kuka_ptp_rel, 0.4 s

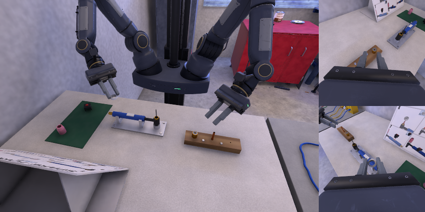R joints 33 18 24 119 58 29 62, 484 -158 137, 52 64 -56, 78 -63 0, 25. L joints 7 22 -20 114 71 43 49, 501 231 103, 56 -58 -59, -72 -69 0, 29. Torso joints 503. Base. Camera 944 154 519, -73 -19 -65, -24 97 -2

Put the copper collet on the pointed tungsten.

R: PTP_REL {A1 -0.08, A2 -0.16, A3 -0.04, A4 -0.02, A5 -0.13, A6 0.09, A7 0.25}
R: GRIP(0.1)
L: PTP_REL {A1 1.30, A2 1.84, A3 -2.83, A4 -0.44, A5 5.63, A6 0.15, A7 -3.54}
SET_torso({t1 -0.9})
